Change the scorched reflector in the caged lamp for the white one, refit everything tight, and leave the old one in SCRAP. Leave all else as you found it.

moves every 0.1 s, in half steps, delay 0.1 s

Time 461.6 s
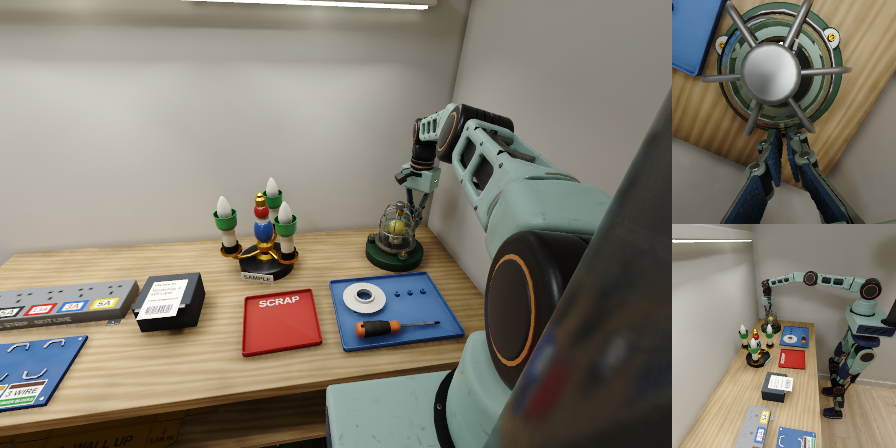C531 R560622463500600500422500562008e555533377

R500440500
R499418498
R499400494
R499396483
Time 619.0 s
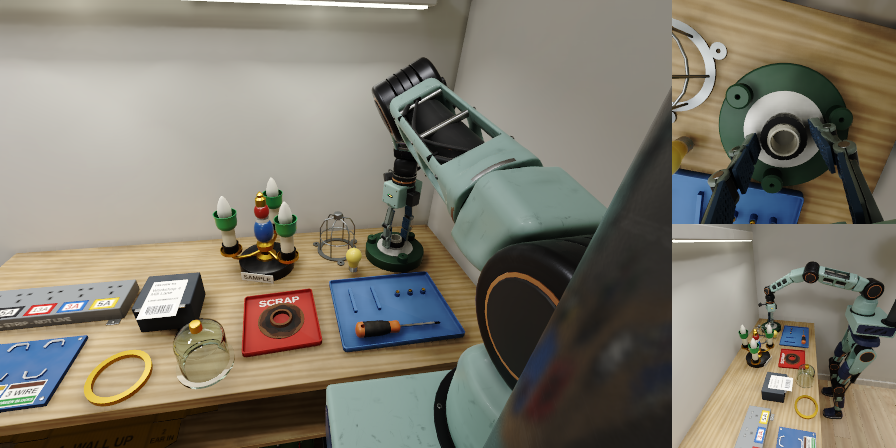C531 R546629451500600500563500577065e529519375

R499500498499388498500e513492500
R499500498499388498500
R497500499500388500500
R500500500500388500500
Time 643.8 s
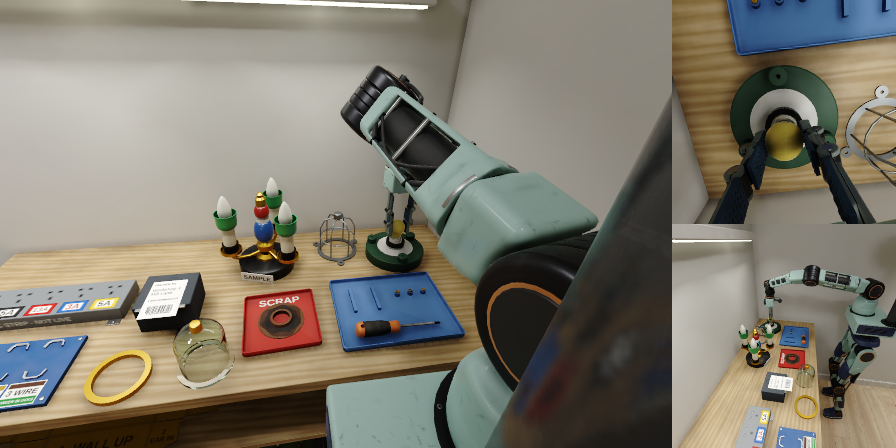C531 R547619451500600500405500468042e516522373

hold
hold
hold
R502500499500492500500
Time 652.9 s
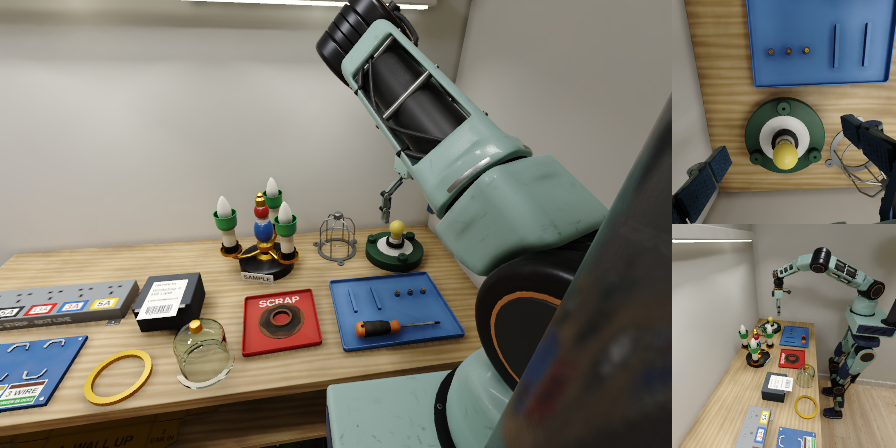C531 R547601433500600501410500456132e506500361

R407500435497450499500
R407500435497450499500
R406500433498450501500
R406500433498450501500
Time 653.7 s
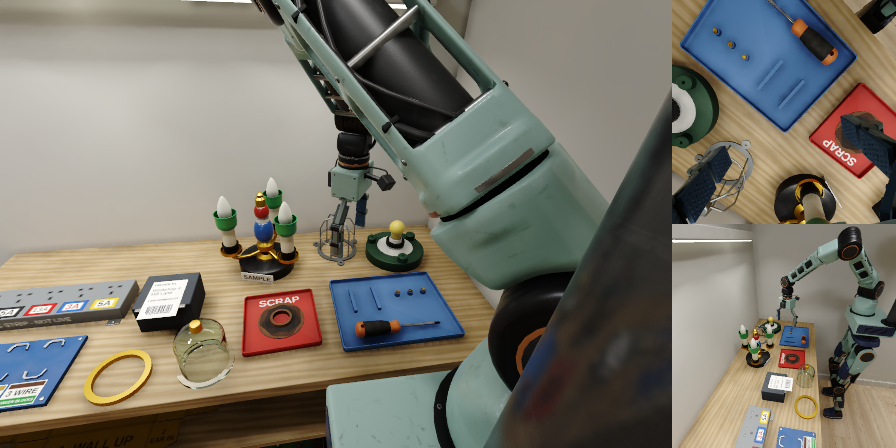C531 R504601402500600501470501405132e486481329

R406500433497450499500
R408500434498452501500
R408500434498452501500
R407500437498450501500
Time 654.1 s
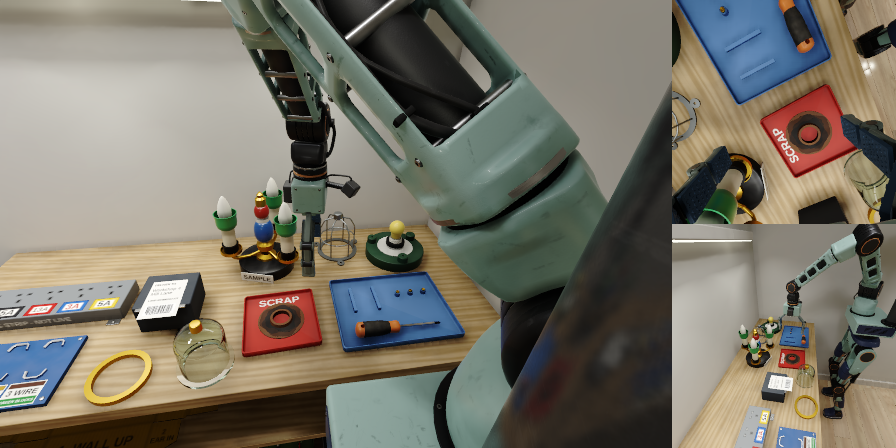C531 R486601389500600500503500400132e483477319

R407500435500450500500
R406500433500452500500e486494449
R408500432498452501500e484498455
R408500434498450501500e486500460
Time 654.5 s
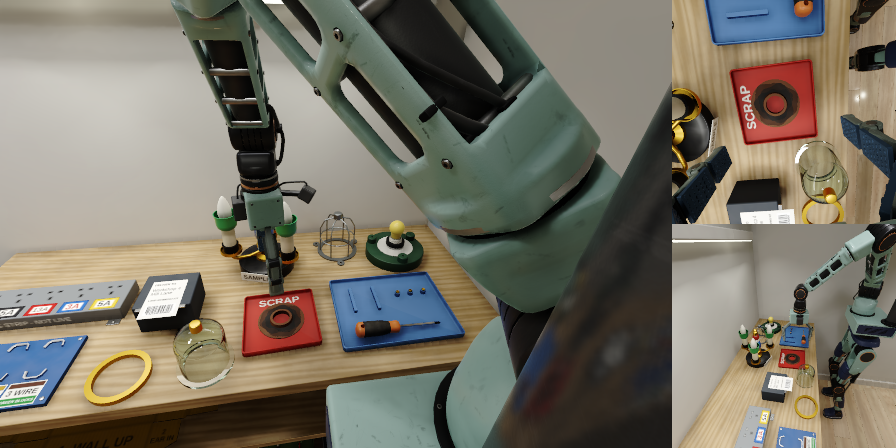C531 R466601374501600501540500408132e481475308

R407500437500450500500
R406500433500452500500
R407500435498452501500
R407500435499450503500
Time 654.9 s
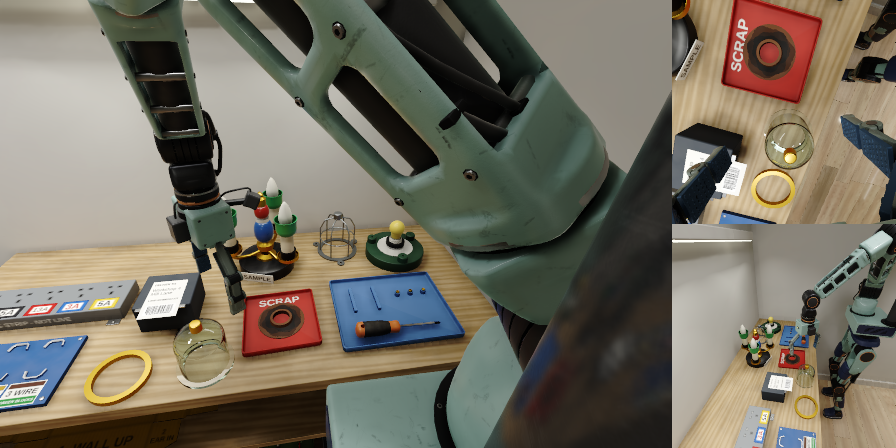C531 R446601359501600501571500429132e478476299

R407500435499450503500
R408500432500450500500
R407502435500450500500e477528473
R408512443499452503500e472534482
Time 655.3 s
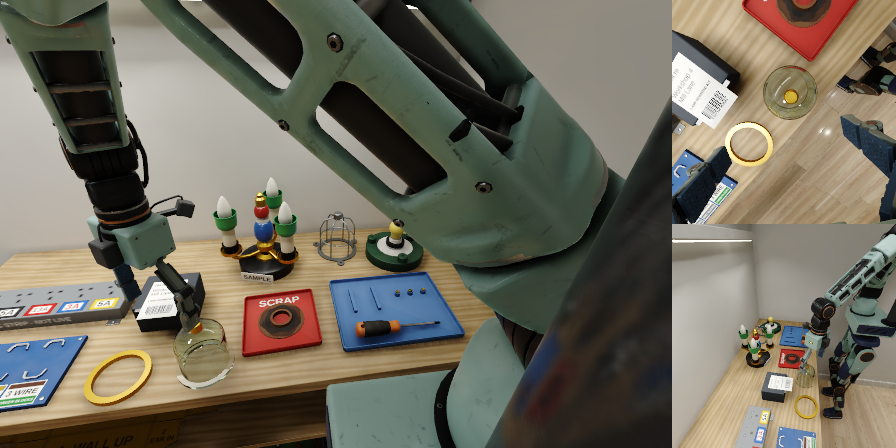C531 R425601345501600500592499462132e474479294

R416526455499454503500
R431552483498460501500
R444578508500464500500
R459594530501472502500
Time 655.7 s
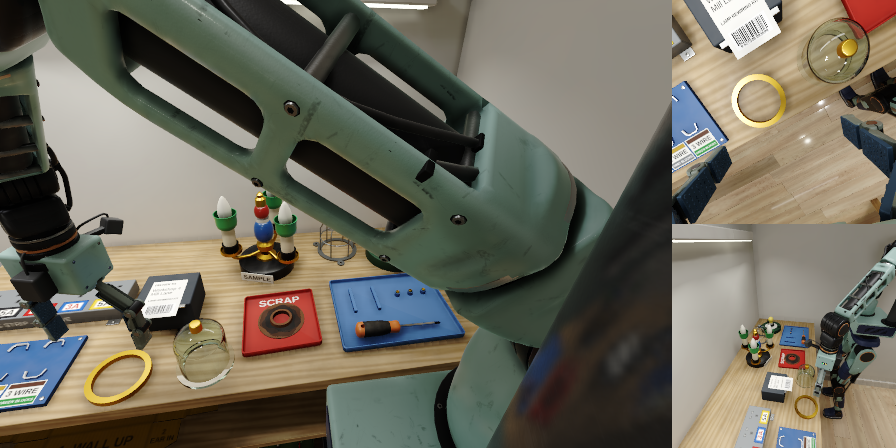C531 R407607335501600500600499496132e466490293

R467598539500478504500
R477590537499482503500
R485574529499486503500
R492552517
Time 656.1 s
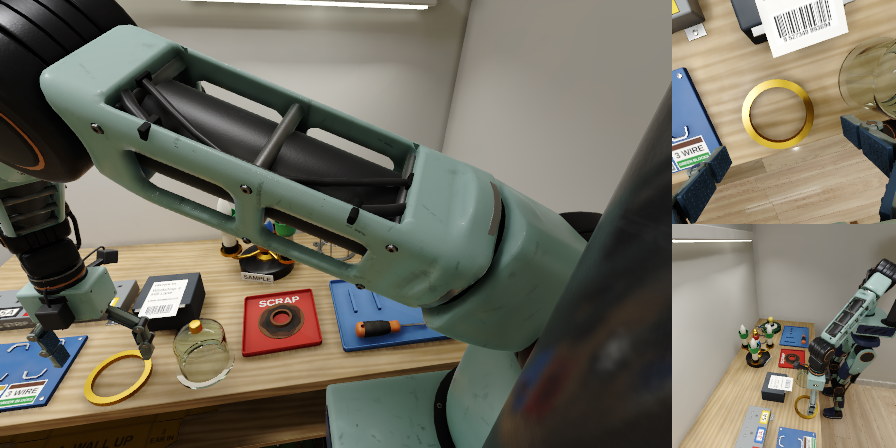C531 R399628342501600500599499515132e459507301

R497532508
R499518503501500502500
R498510501
hold
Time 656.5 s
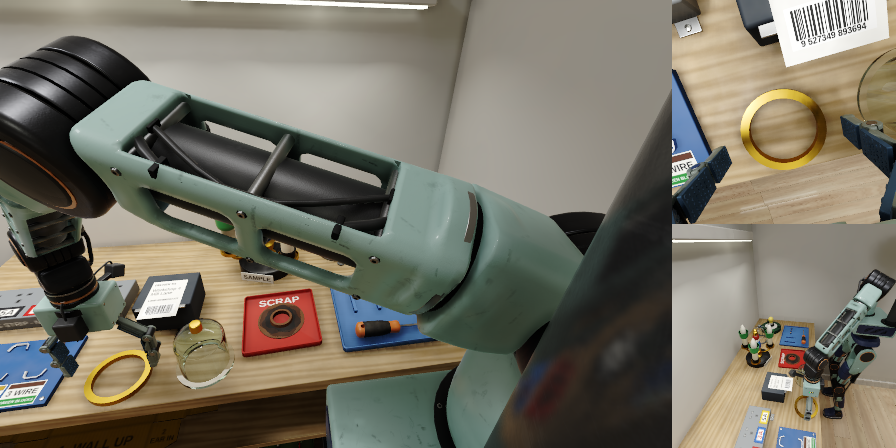C531 R398636344500600500598500518132e457514305

hold
hold
R502510499
R502522499
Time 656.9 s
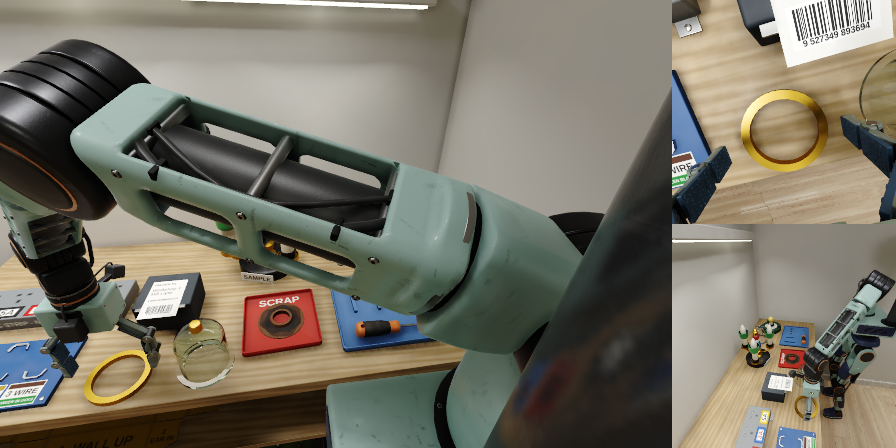C531 R398637344500600500598500518132e457514305

R502528499
R500524500
R500514500
hold
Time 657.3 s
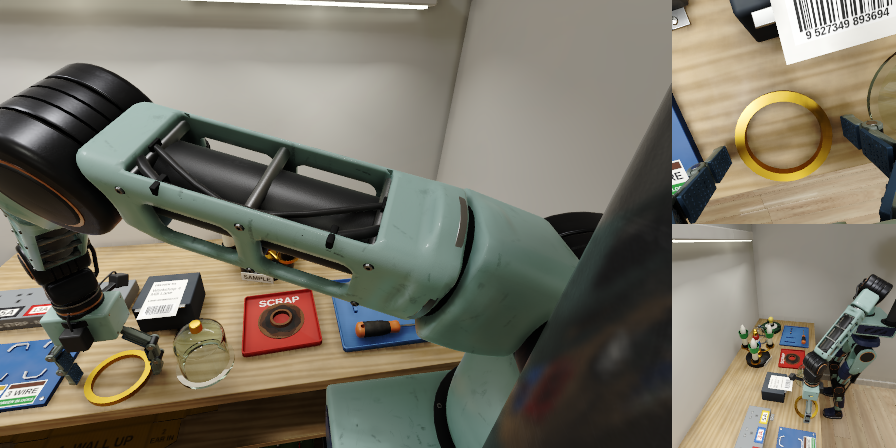C531 R398642344500600500598500518132e456518305

hold
R500500500500500500475
hold
hold
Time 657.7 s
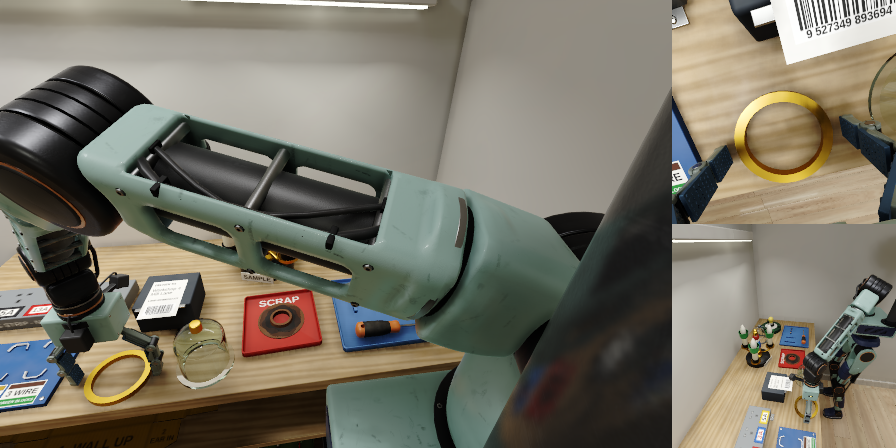C531 R398642343500600500598500518126e456518305

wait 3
R501500502500500500495
hold
hold
R500500500
hold
hold
R500488500
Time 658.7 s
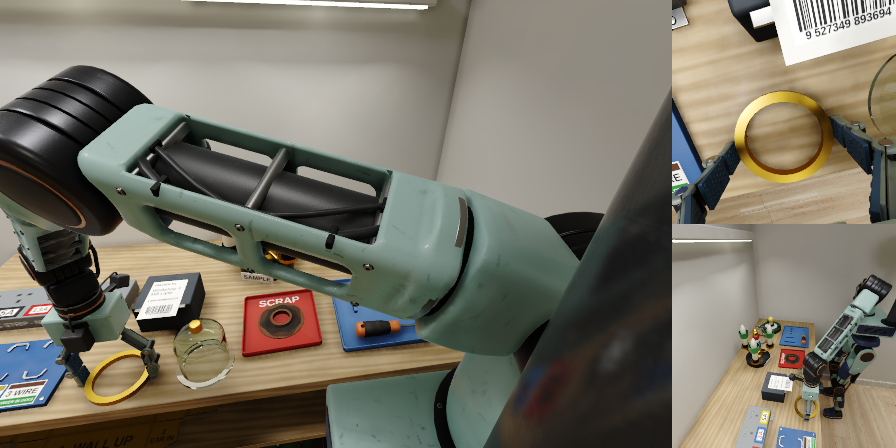C531 R398642344500600500598500518112e456518306

R502472499
R504444494
R508422488e513442475
R512406483
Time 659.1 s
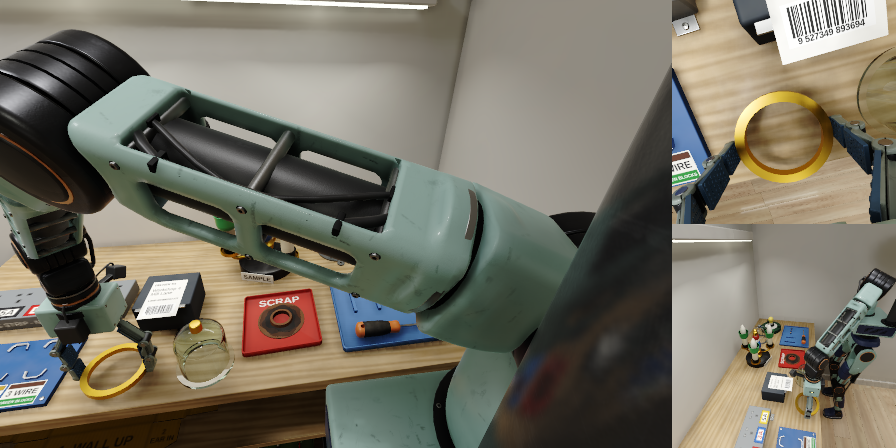C531 R399634343500600500598500518112e457513304

R519398483
R532400494
R547416507
R566444529
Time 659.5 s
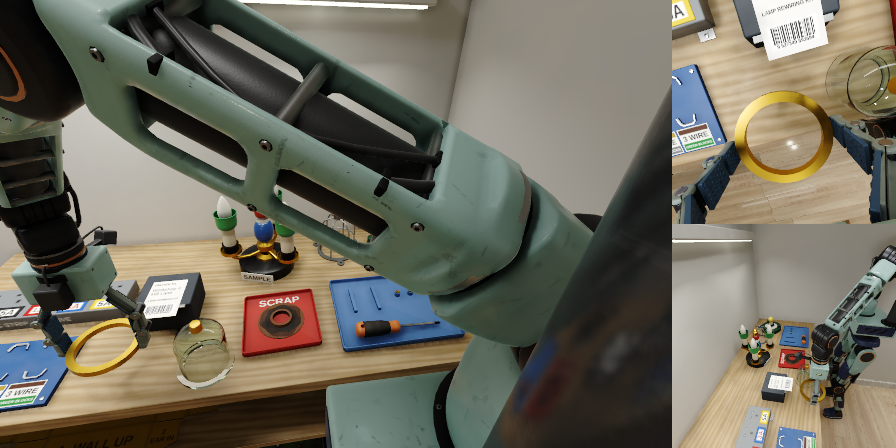C531 R406611341499600500598501518112e466492299

R582468550
R589488561
R591496564
R591498564
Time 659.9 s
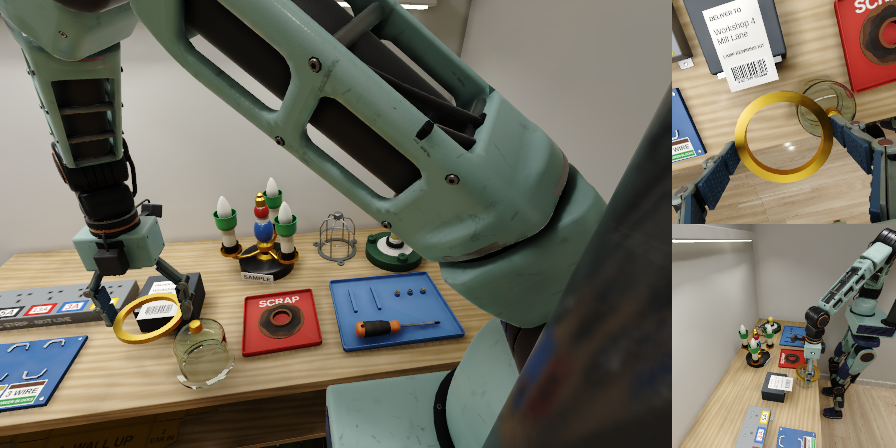C531 R422607351500600499598501518112e472484303

R592498566e526478532
R591498564e526482532
R587498561
R589498565
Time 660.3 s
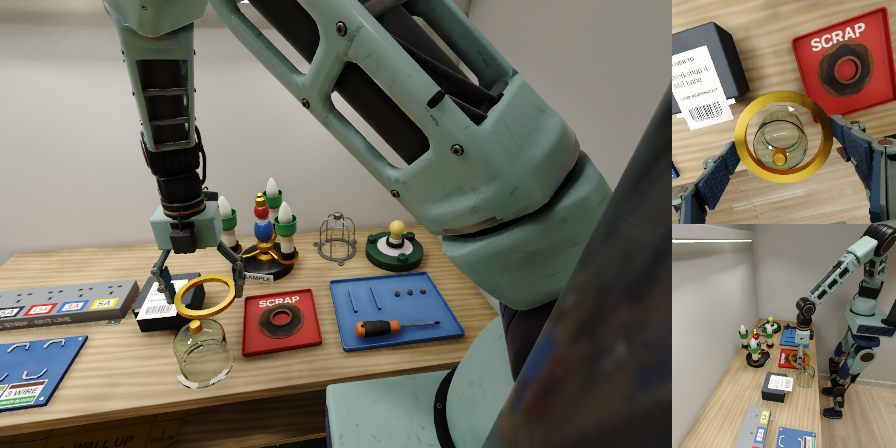C531 R442607366500600499598500518112e479479311

R591498564
R591498564
R591498564
R591498564
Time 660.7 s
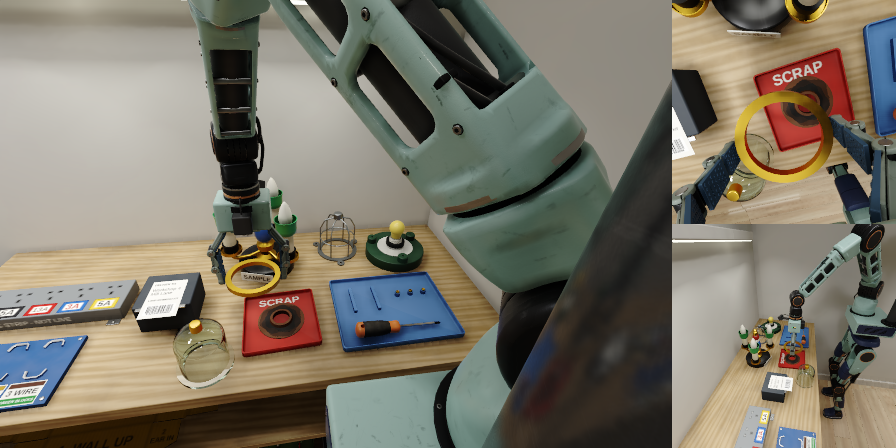C531 R464607382500600499598500518112e488475324

R591498564
R588498563
R589498565
R589498565e530508541
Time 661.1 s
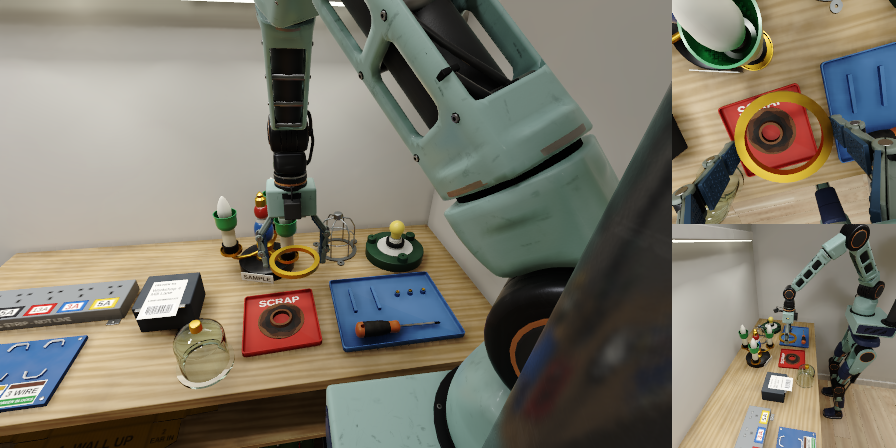C531 R481607394500600499598500518112e495475332

R591498564502500499500
R590498562
R591498564502502499500
R588498563
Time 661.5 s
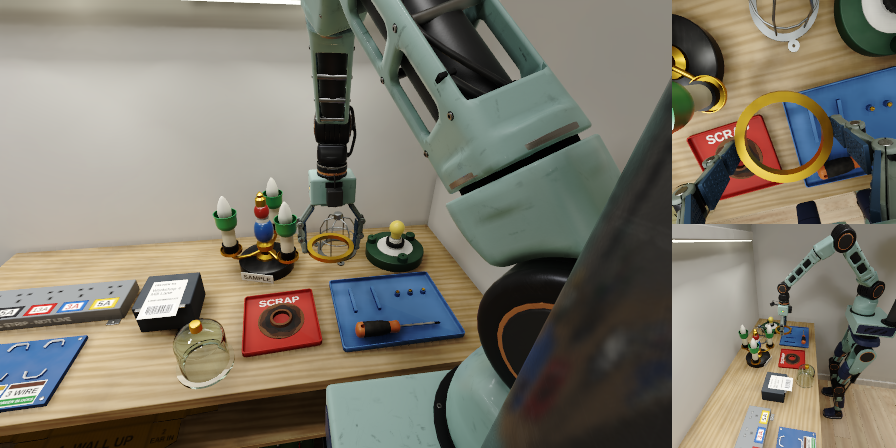C531 R501607408500600500598500518112e502478342

R591498564
R591498564
R591498564
R590498562
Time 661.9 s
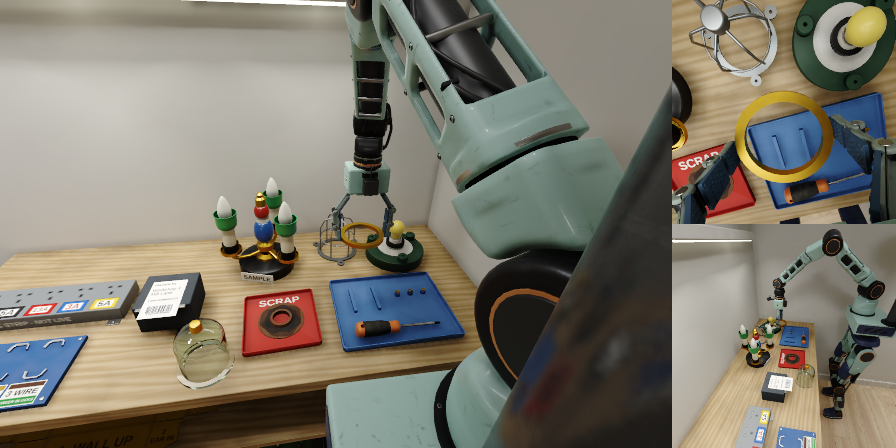C531 R520607423500600500598500517112e512482352

R588498563e542536540
R591498564e543542542
R585498562
R573500555
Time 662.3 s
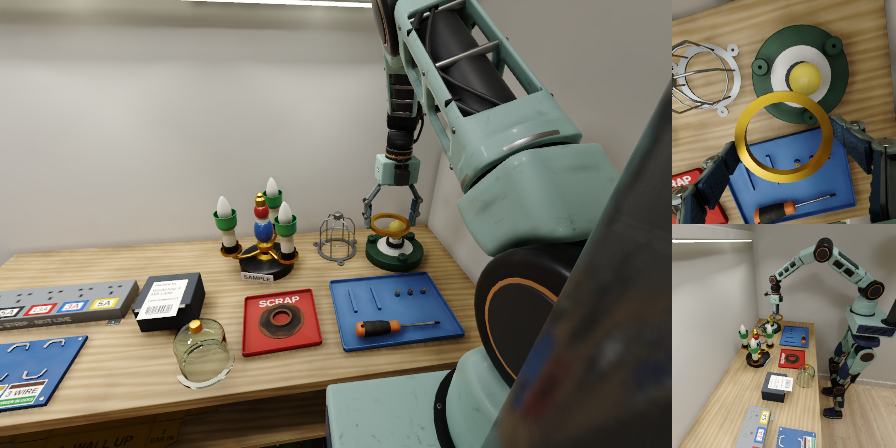C531 R542607439500600499598500517112e525493364

R554504550
R519516546
R491530544
R485546531
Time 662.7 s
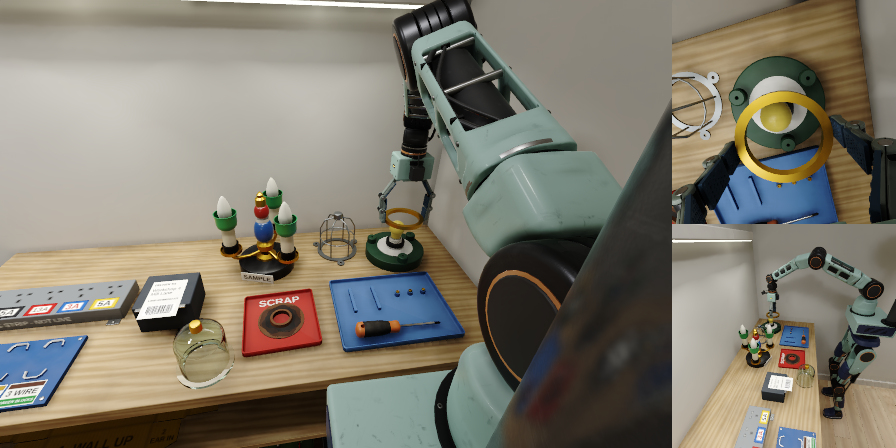C531 R548610448500600499598500517112e531501369

R491556515
R497560503
R498556501
R498542501
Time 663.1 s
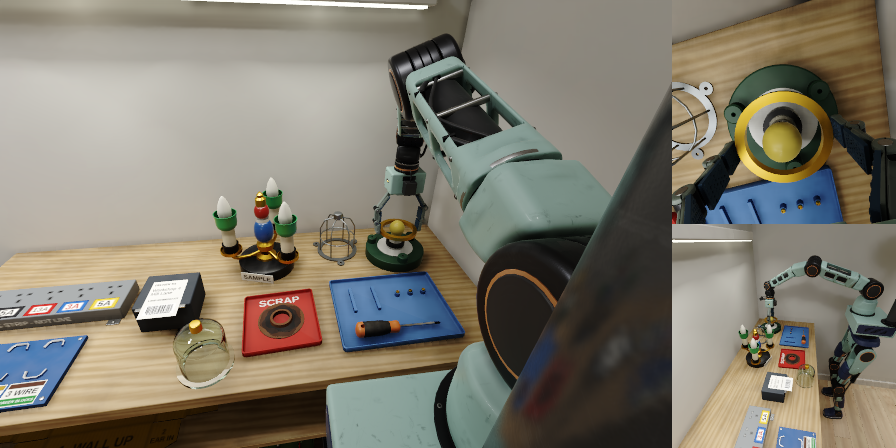C531 R547622451500600500598500517112e531512373

R500524500
R500510500
hold
R500500500
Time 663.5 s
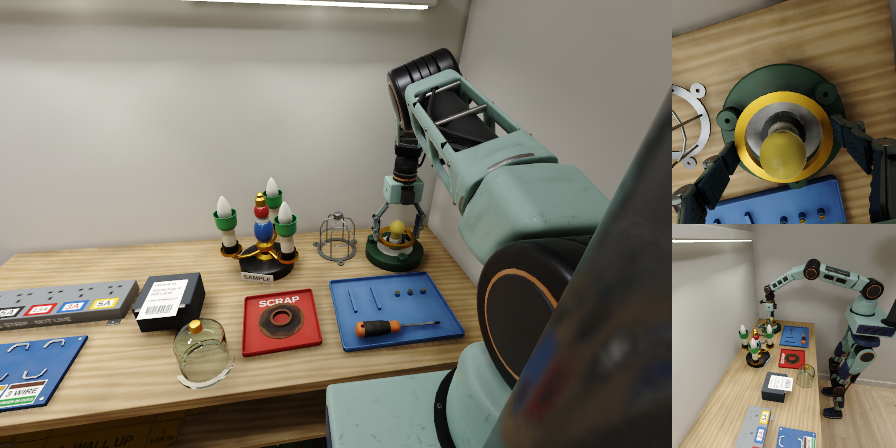C531 R546628451500600500598500517112e532516375

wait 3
R501500497
R501504497
R500506500
R500508500
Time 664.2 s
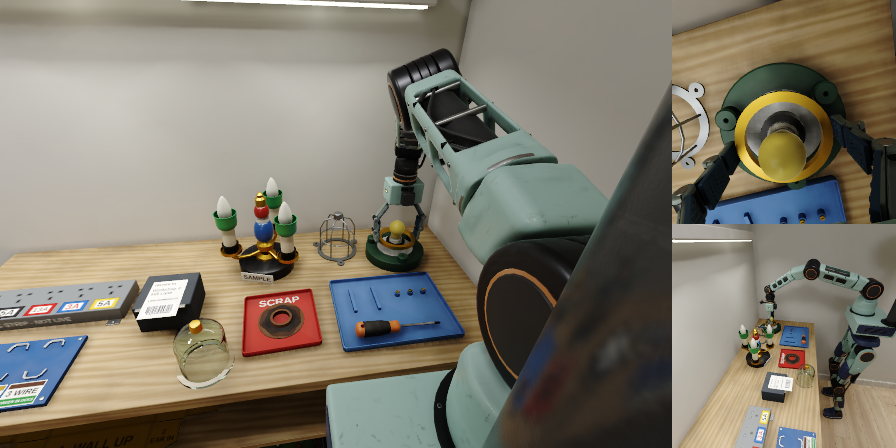C531 R547628451500600500598500517112e532516375

R500508500
R500508500
R500508500
R500508500
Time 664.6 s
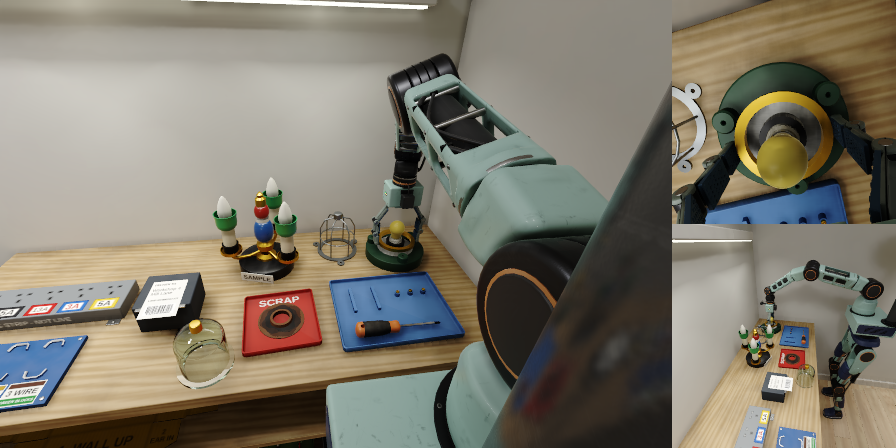C531 R547631451500600500598500517112e532518375

R500508500
R500508500
R500508500
R500506500
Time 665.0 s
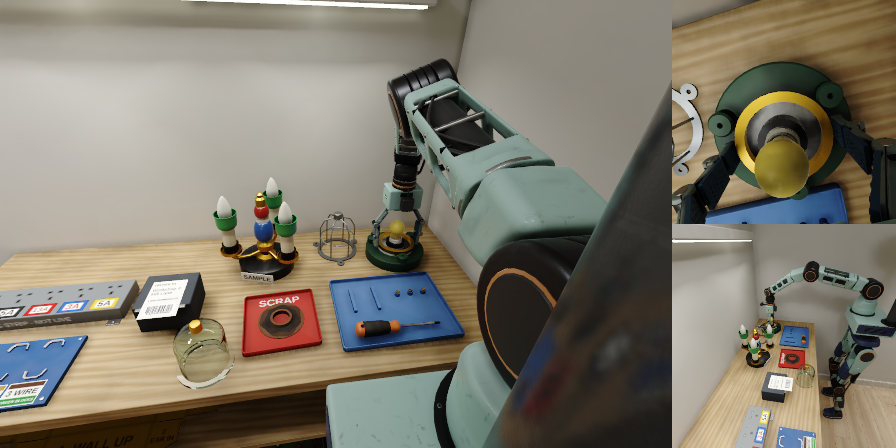C531 R547633451500600500598500517112e532519375

R498504501
R498504501
R499504498
hold
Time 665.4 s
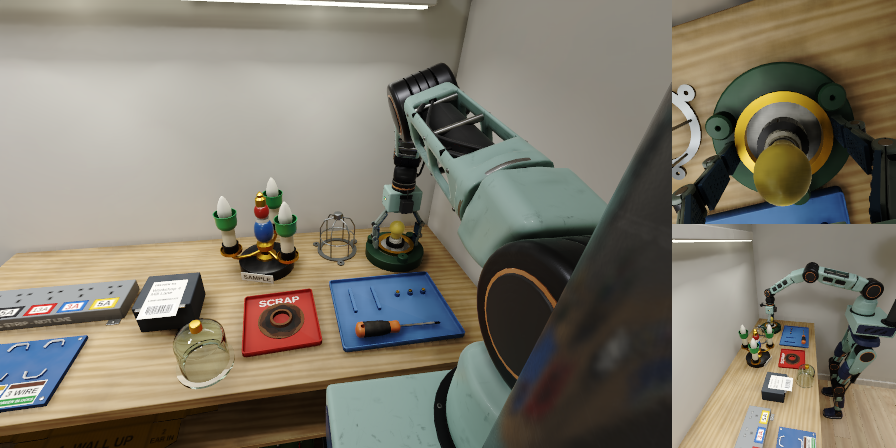C531 R547634451500600500598500517112e533520376

R500498500
R500498500
hold
hold
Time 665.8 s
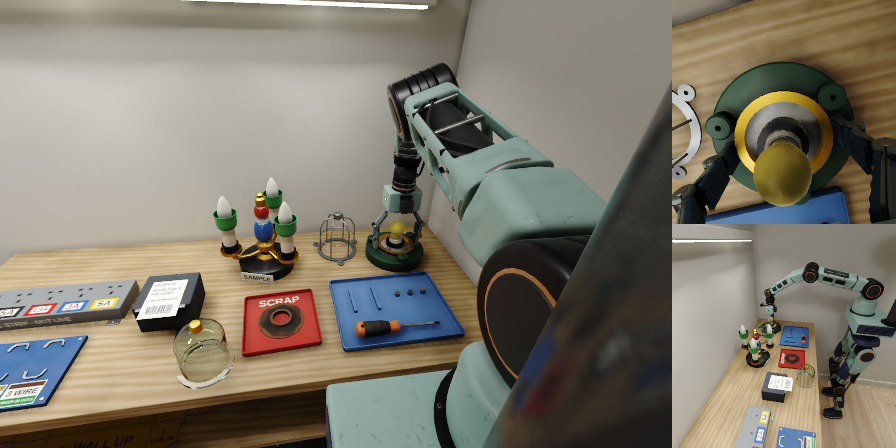C531 R547634451500600500598500517112e532520376

hold
hold
R500500500500500500520
hold
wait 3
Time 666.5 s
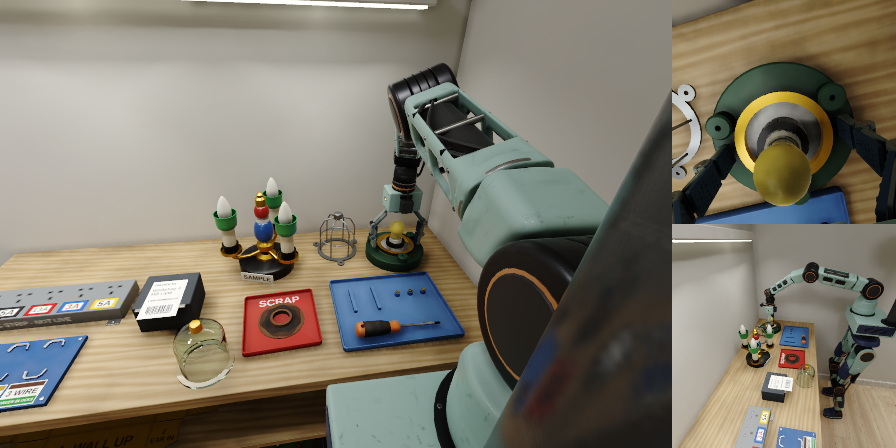C531 R547634451500600500598500517131e533520376

R499492498
R501478497500500500460
R499462494500500500460
R500454485500500500460
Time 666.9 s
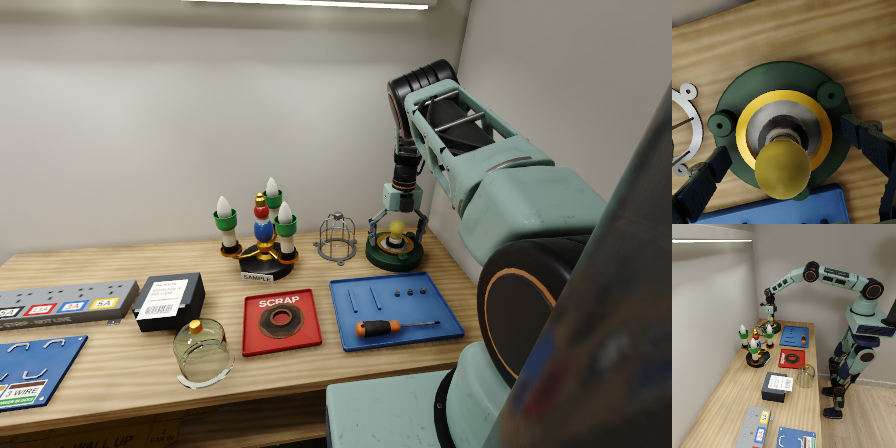C531 R547631451500600500598500517128e532516375

R499462459500500500460
R496478429500500500460
R492488405499500498460
R494488395497500499463
